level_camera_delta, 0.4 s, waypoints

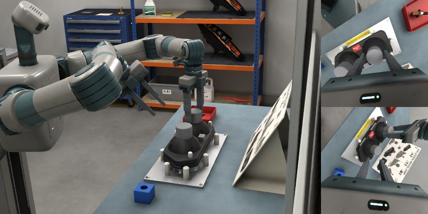R -37 527 1394, 61 78 17, 75 -63 20, 36. L 101 636 1578, 0 100 0, 62 0 79, 71. Camera 775, -2 35 94, 100 5 0

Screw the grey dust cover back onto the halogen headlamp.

R500500500 L500500500500380499500
